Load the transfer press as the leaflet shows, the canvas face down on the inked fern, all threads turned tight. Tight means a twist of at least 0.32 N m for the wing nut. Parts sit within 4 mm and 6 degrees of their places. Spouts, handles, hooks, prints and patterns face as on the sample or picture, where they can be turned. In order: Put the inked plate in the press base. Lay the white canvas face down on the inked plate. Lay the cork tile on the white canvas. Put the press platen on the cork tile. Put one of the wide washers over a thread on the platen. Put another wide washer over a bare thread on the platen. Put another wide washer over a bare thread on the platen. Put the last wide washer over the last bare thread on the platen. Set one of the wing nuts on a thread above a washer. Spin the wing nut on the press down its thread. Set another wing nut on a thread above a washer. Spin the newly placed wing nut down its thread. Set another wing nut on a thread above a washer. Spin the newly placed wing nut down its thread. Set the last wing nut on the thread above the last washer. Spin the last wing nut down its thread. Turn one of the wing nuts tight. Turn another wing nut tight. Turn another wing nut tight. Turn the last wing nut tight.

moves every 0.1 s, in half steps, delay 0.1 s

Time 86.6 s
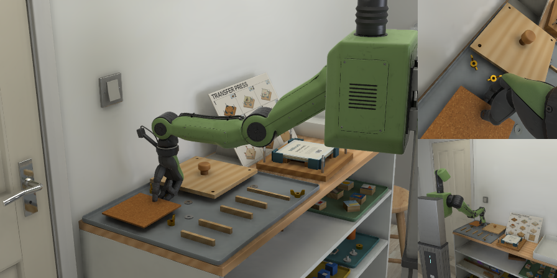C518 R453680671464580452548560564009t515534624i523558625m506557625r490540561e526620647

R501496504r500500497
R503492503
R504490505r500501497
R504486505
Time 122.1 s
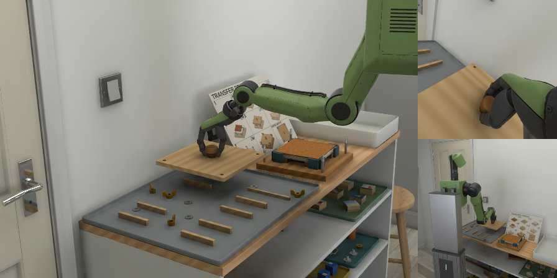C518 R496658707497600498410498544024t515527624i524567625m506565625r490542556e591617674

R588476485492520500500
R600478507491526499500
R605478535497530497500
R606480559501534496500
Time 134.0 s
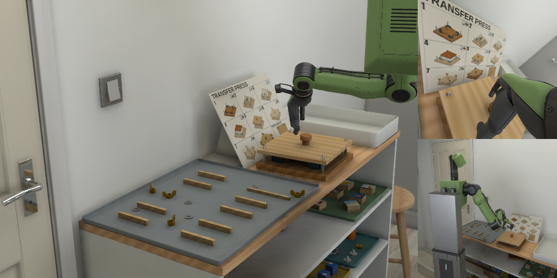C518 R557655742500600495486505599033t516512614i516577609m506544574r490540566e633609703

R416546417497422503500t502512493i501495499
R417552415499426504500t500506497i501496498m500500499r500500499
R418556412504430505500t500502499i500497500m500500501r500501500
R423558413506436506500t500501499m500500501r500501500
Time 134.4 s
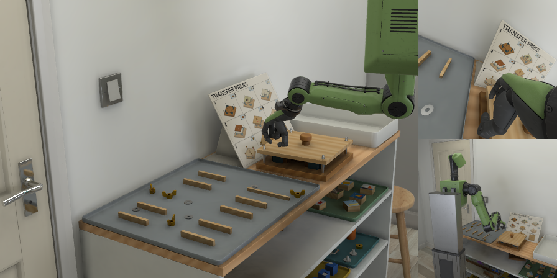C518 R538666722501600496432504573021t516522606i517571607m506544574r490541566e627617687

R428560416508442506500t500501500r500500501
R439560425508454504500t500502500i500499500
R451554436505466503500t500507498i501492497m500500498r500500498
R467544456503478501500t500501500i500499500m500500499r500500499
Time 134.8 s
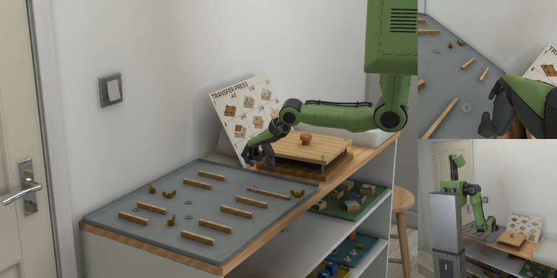C518 R527677709500600501414499551016t517525606i517568607m506544574r490540566e618621674

R483536474499488498500i500502501
R494520487m500500501r500500501
hold
hold
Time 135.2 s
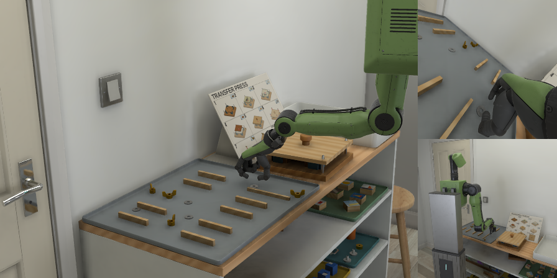C518 R525682706500600501411500546017t516524606i517570608m506544574r490541566e615621671

R500500500
hold
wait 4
R504512499
R506524498
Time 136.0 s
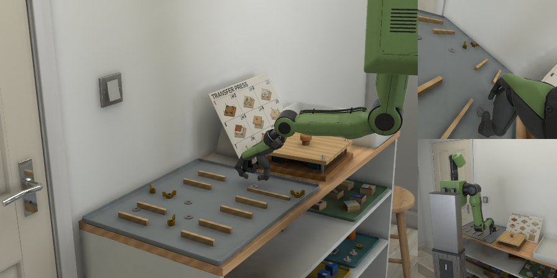C518 R525682706500600501411500547017t516524606i517570608m506544574r490541566e615621671

R506526498
R502518499
R500512500
R498510501
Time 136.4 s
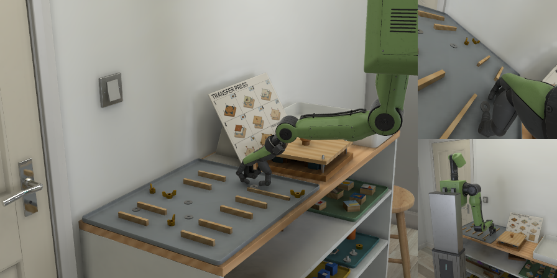C518 R525687706500600501411500546018t516524606i517570608m506544574r490541566e615621671

R500510500
R500510500
hold
R501506497
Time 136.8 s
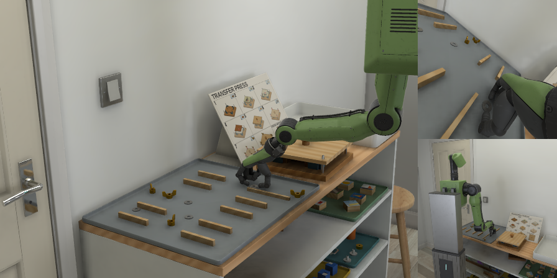C518 R525688706500600501411499546017t516524606i517569607m506544574r490541566e614621671

hold
Ri499501501
R502504499t501504500i500497501
Rt501505500i500496500
Ri501495500
Ri501496500
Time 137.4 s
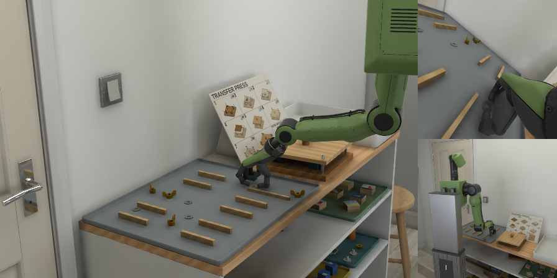C518 R525688706500600501411499546012t517528606i517566607m506544574r490541566e614621671

Ri500496501
Rt500497500i500500501
Rt500500499i500499500m500500498r500500498
Rm500500497r500500497
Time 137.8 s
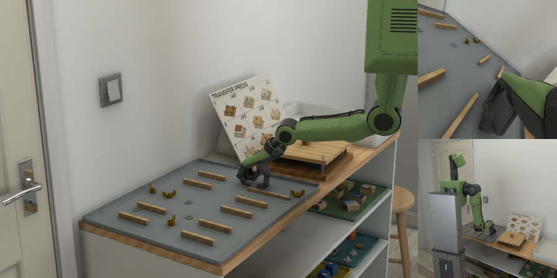C518 R525688706500600501411499546011t517527606i518564607m506543574r490541566e614621671

Rt500502500i500498500m500500497r500500497
Rm500500497r500500497
Rm500500497
Rr500501498
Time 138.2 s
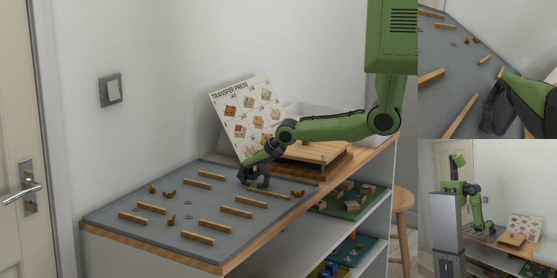C518 R525688706500600501411499546010t517528606i518564607m506544570r490541562e614621671

hold
R502500499
R502494499
R502488499
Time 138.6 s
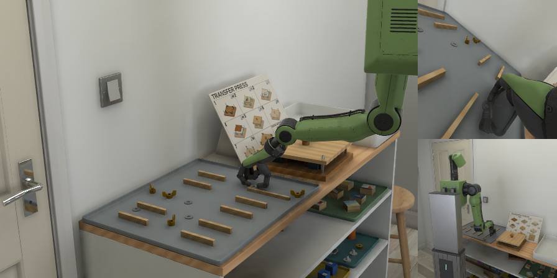C518 R525688706500600501411500546010t517529606i518563608m506544569r490542561e614622671

R500486500t500502499i500497499
R500486500
R500484500t500502500
R500476500t500504501i500496501m500500506r500499506
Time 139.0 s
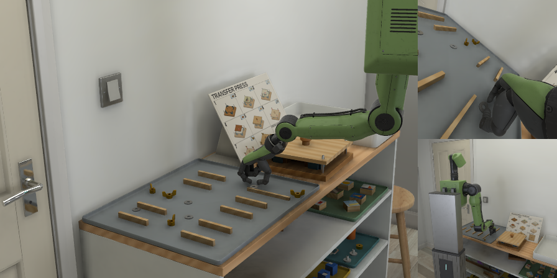C518 R525685706500600501411500546006t517531606i518561607m506543569r490542561e615621671

R500470500t500504501
R500466500t500504501i500496501r500499504
R500468500500502500500t501503500i501495500
R500480500t501503500i501495500
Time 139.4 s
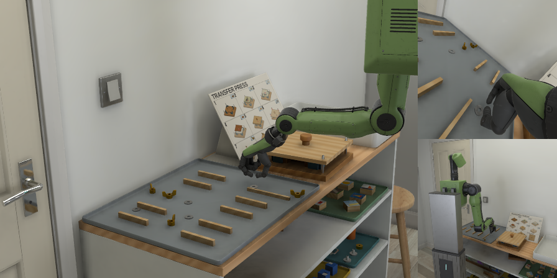C518 R525678706500600501412500547000t517535607i519556608m506543574r490540566e616621671

Ri500495499
Rt500503500
R500500500t499503500i500498500
Rt499504500i500499500
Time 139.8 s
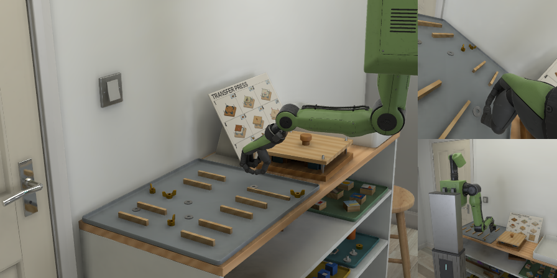C518 R525677706500600501412500547000t518538607i519552608m506543574r490540566e617621671

Rt500505500
Rt501502498i501497498m500500499r500500499
Rt501502498m500500497r500500497
Rm500500498
R499506498t500500499i500500499m500500498
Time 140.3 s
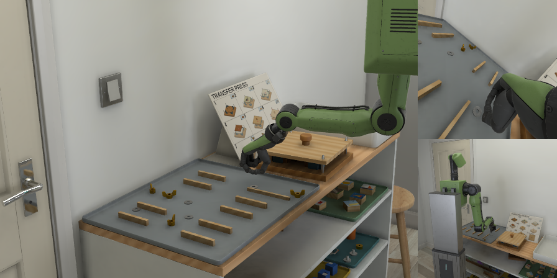C518 R526677706500600501412500547000t518540607i520551608m506543572r490540564e617621672

R499516496t500493500i499509500m500500501r500500501
R499522496500498500500t500489499i498516501m500500502r500500503
R499520496t499487501i497516500
R499514498t499490502i498510500
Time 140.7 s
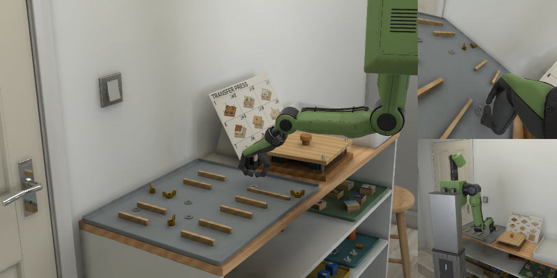C518 R525680705500600501411500547007t518532606i518563608m506543573r490540565e616622671

Rt499495500m500500501
hold
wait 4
R501498502
hold
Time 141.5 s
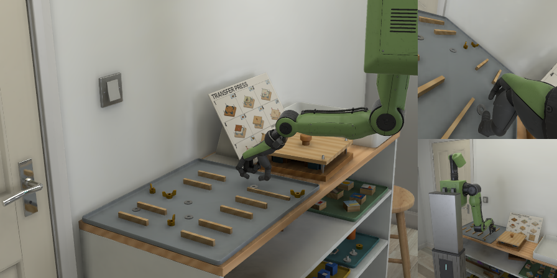C518 R525682705500600501411500546017t516525606i517570608m506543574r490540566e616622671

hold
hold
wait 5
R499512498
R499524496498500501500
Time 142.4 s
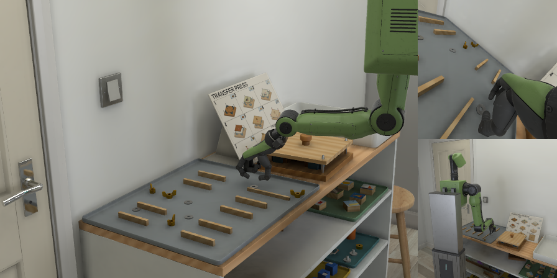C518 R525682705500600501411500546017t516525606i517570608m506543574r490540566e616622671

R499524496
R497518499
R498514501
R500512500
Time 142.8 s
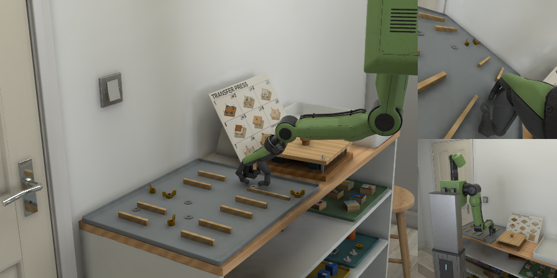C518 R525687705500600500411500547017t516525606i517570608m506543574r490540566e614622671

R502512499
R502512499
hold
hold
